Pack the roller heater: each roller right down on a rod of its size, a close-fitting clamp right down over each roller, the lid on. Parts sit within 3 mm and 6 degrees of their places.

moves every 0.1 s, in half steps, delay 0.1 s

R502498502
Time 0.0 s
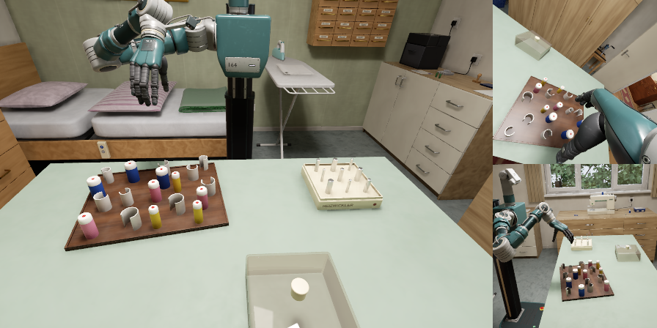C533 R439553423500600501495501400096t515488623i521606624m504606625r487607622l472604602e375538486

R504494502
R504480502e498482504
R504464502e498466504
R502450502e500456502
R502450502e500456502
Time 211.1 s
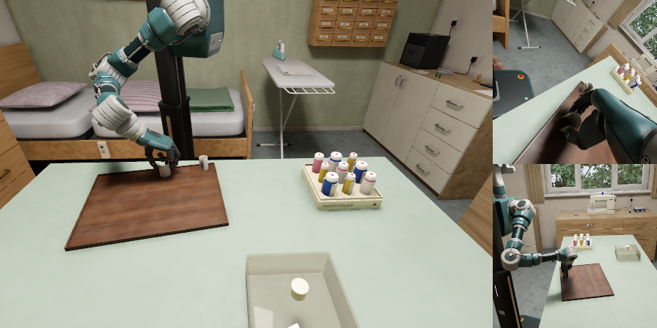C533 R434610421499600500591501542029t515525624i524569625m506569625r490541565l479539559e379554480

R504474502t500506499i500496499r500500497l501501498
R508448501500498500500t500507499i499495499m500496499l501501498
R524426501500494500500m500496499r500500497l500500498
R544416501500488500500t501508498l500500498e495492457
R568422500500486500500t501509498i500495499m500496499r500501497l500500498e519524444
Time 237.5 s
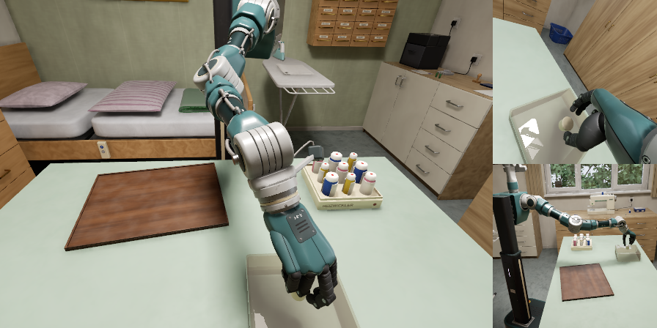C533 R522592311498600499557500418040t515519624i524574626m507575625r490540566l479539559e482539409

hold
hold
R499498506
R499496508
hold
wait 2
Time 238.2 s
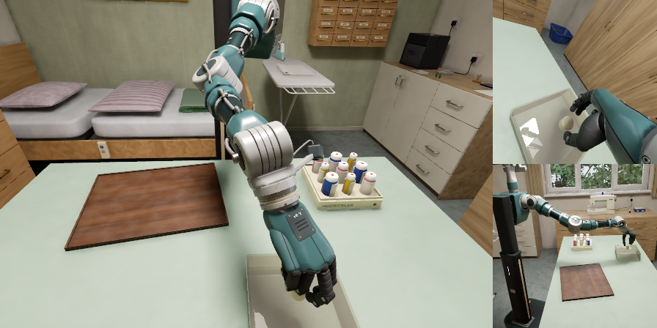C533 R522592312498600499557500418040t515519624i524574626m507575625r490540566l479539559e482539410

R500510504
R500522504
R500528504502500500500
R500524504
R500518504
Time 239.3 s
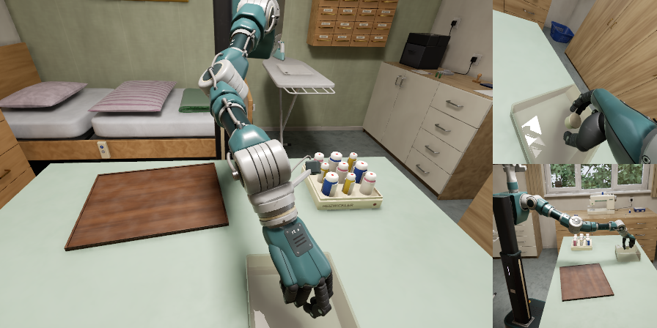C533 R522600311498600500557501418040t515519624i524574626m507575625r490540566l479539559e485541409

Rt500512500i500488500m500488500
Rt500510500i500494500m500490500
Rt500499500i500495500m500495500
Rt501506498i499495499m499498499
Rt502517495i499490497m499494497r500500498l500500498
Rt503528490i498487495m499490495r500500497
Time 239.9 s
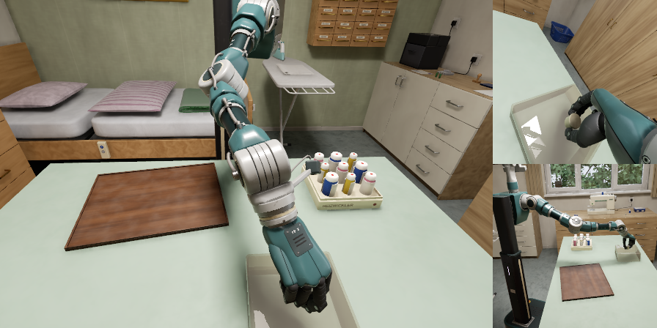C533 R522600311498600500557501418022t515527625i524563626m506564625r490540566l479539559e485541409

R497494506t503529489i498486495m500489495l501500497
R499472506t503529489i497485495m500488495r500500497
R501444508r500500497l501501498
R506418521r500500497l501501498
R512406536i498484494r500500497l500500498
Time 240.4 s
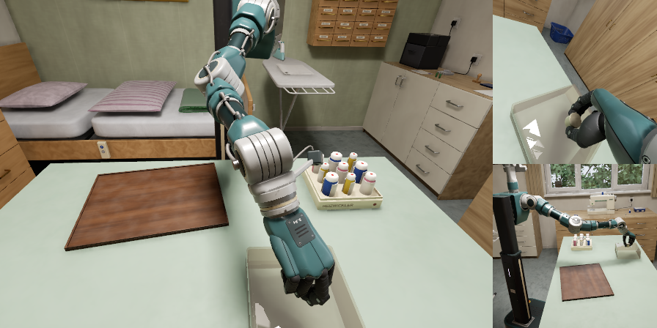C533 R522593312498600500557501418019t515529624i524563626m506564625r490540561l479540555e483540410

R525410557t503527490l500500498
R535422573500500500500t503526491i498485495r500501497l500500498
R544442586e463512524
R549458595t503525491i497486495m499489495l500501498e469516524
R552476599t503524492r499501499e477520523
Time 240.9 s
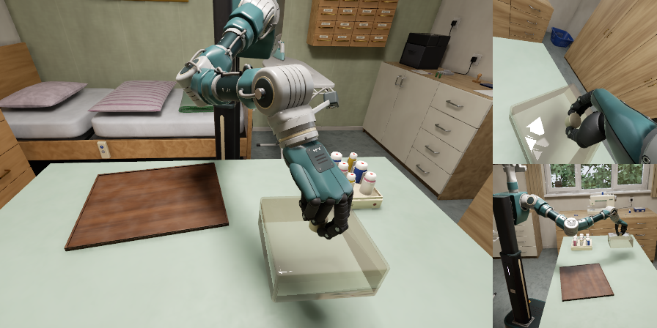C533 R531574329498600499557500418019t515529624i525563626m507564625r491541557l479540552e471540415

R552484599t503523492i497487496m499490496e483520522
R554492601r499501499l500501499
R554496601
R556498602
R556500602
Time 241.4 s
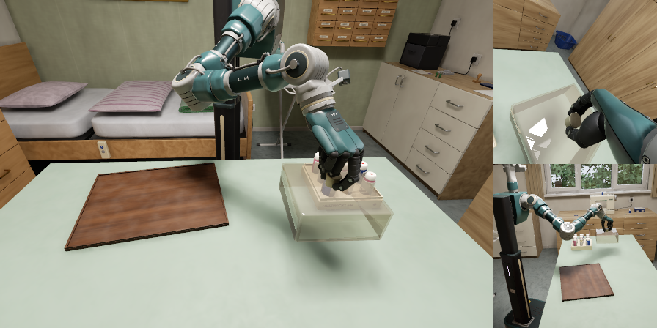C533 R544571354498600499557500418019t515529624i524563626m506564625r490542556l478542551e466546421

R554500601t503524492i497486495m500489496r500501500e502506502
R554500599500498500500e504500497
R554498599e511498491
R554496599e518498486
R552498599e524494481
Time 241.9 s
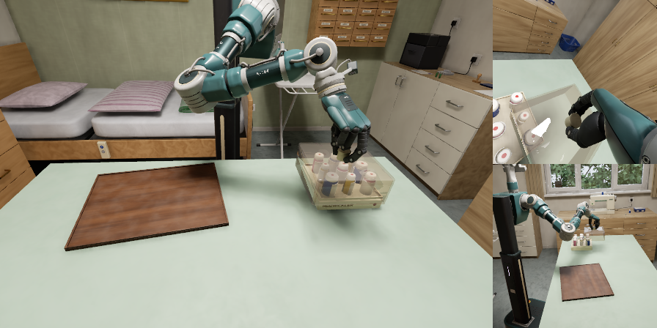C533 R558572381498600499557500418020t515529624i523563626m506563625r490543556l478542551e467547421

R553498597e527490475
R546498586t503523492m500490495e533486474
R541498576502498500500e536482472
R531498560
R523496545t502525492
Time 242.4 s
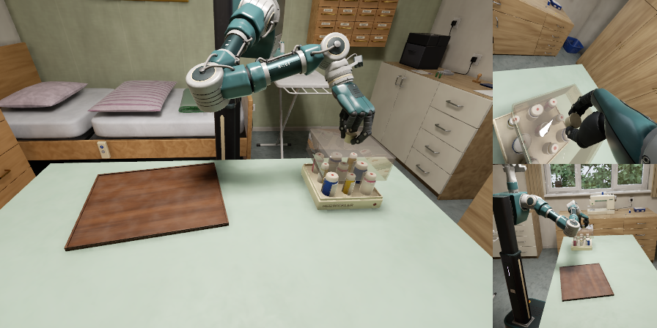C533 R570572403498600499558500419020t515529624i523563626m506563625r490543556l478542551e475544414

R511496526t503526491i498485495m500489496
hold
R500498504
Rt503525491
hold
Rt502523492i498486495m499490495
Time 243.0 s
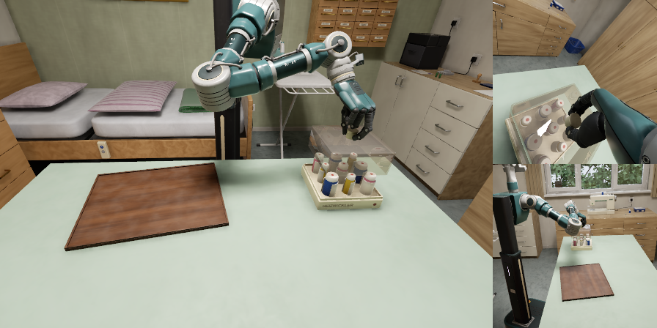C533 R572572407498600500558501419020t515529624i524563626m507564625r490543556l478542551e479543412

hold
R500498502
hold
R502498502t503525492i497486495m500489496
hold
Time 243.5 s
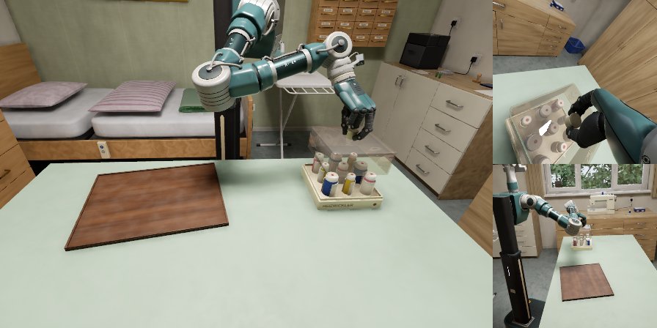C533 R573572407498600500558501419019t514529624i525563626m506563625r490543556l478542551e479543412

R500496502
hold
R496506503498502496500t504523492m499490496
R494520503499508492500i497487496
R491536505497508490500t504522493
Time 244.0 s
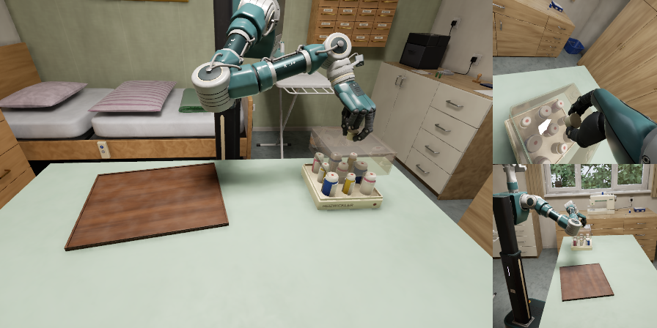C533 R572573407500600499557500418019t514529624i524563626m506564625r490543556l478542551e479543412

R493548505495504491500
R495550505495502493500i498486495
R500544502495502495500
R502534502e489510511
R502524502e491504505
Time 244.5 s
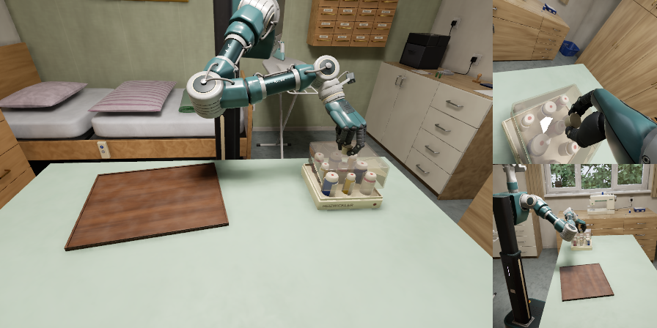C533 R572585407506600496554493416020t515529624i524563626m506563625r490543556l478542551e473551419

R498514504
R493508507
R493502509t502522492m500491496
R493500507
R497502506502500500500
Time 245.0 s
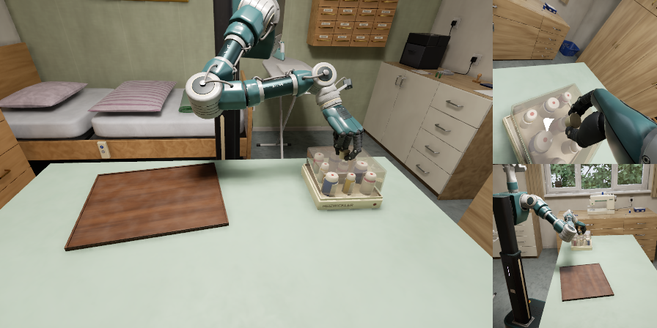C533 R571588408506600495554493416020t514529624i524563626m506563625r490543556l478542551e472552421

R502506500505500505500t503524492m500490496
R508510497507500507500t504526491i497485495m500489496
R511512495507500509500t504527490i497484494m500488495
R507508495
R502502498502500502500t504526491i498485494m500489495
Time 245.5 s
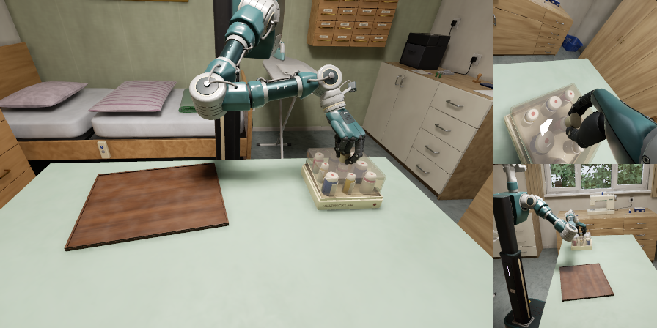C533 R572591407501600500554500416019t514529624i524563626m506563625r490543556l478542551e475552419

R500498502
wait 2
Rt502513497i498493498m500495498
Rt500501500i499500500m500499500
Rt500499500i500501500m500501500
Rt500499500i500501500m500501500
Rt500499500i500502500m500502500
Rt500498500i500502500m500503500
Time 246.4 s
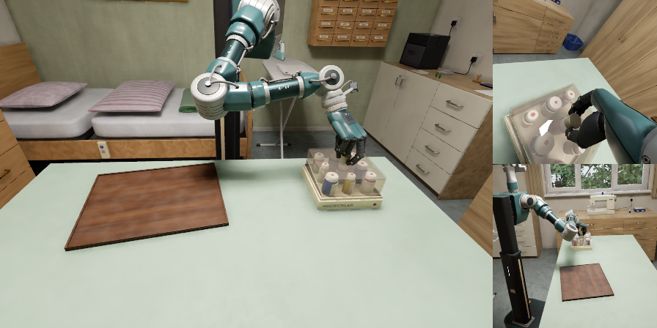C533 R572591407501600501554500416024t514526625i524565626m506565625r490543556l478542551e476552419

Rt501493500i500509500m500508500r500499502l500499503
Rt501494500i500507500m500506500r500498506
Rt501497500m500504500r500499505l501498506
Rl500499504
Rr500500502l500500503
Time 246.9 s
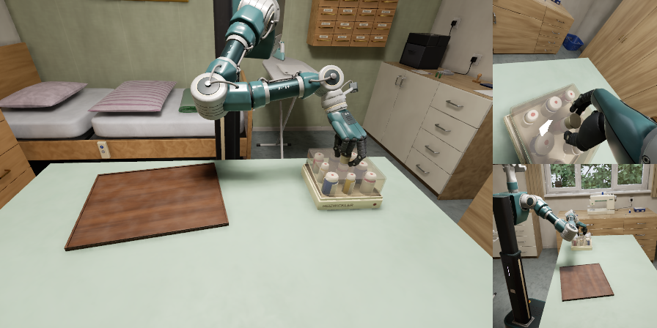C533 R572591407501600501554500416037t515520625i524573626m506572625r490541561l478540555e476552419

Rr500500502l500500502
R500488502r500500502
R498464504r500500502
R489440511t500495500i500505500m500505500r500500502l501500501
R473426523t500490500i500510500m500511500e485474490
R453432541t500489500i500511500m500511500r500499501
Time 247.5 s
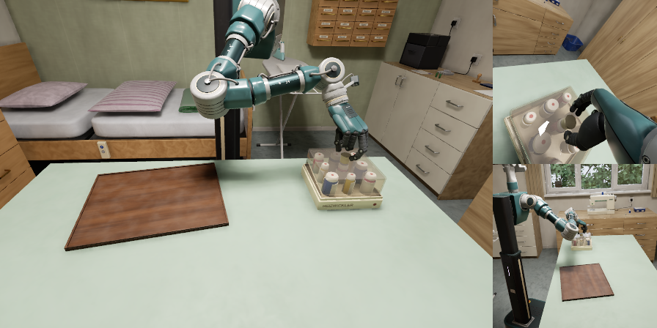C533 R572585407501600501554500416039t515520625i524574626m506574625r490541565l478540558e476550418

R435450557r500499501l500499501
R435470557
R460486533
R486496512
hold
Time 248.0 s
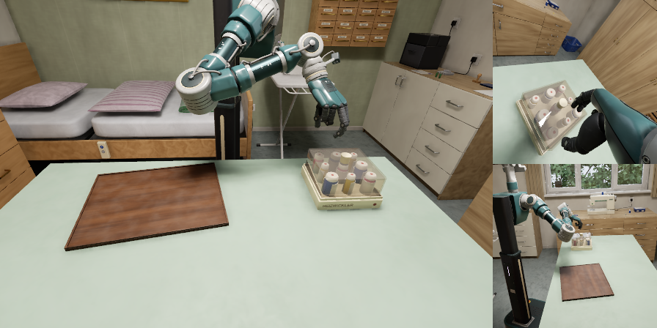C533 R559573418502600501554500416060t515509625i524584626m506584625r490540566l478539560e466549422

hold
hold
R512474501
R522446501
R526432501e548464451
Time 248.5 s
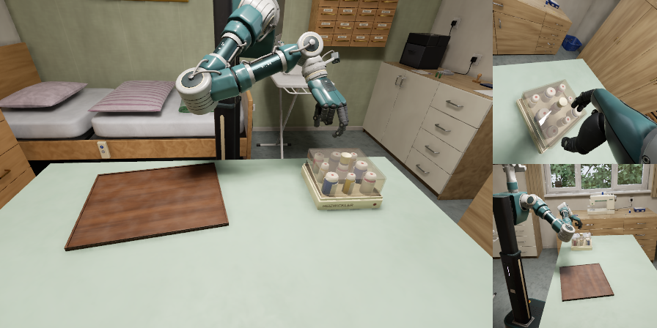C533 R559571418501600501554500416060t515509625i524585626m506584625r490540566l478539560e468549421

R524438503
R516460502
hold
hold
hold
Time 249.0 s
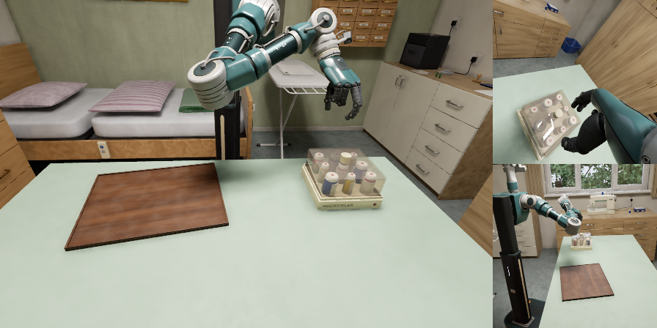C533 R564559417501600501554500416060t515509625i524585626m506584625r490540566l478539560e477541412

hold
hold
hold
hold
hold
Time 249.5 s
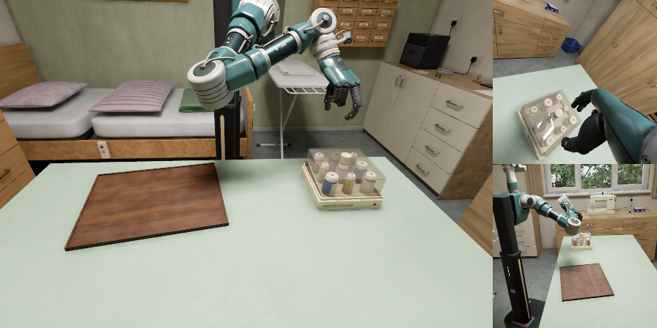C533 R564560417501600501554500416060t515509625i524585626m507584625r490540566l478539560e477541412

hold
hold
hold
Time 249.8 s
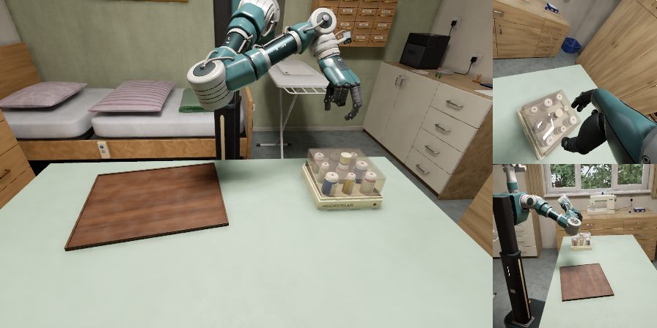C533 R564560417501600501554500416060t515509625i524585626m506584625r490540566l478539560e477541412

hold
hold
hold
R500498504
done
